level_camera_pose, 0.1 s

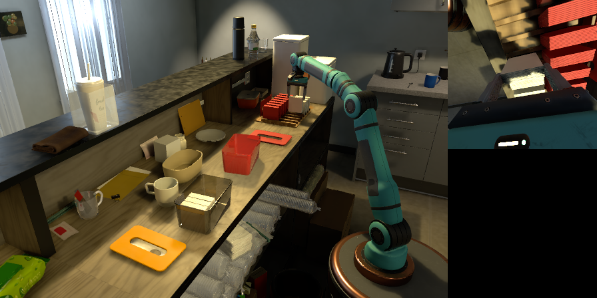R 427 634 2059, 0 100 0, -88 0 47, 84. Base. Camera 774, -1 43 90, 100 2 0
R607658765500600500412500547084 B500500500

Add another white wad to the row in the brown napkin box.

R602649755500600499412500547080
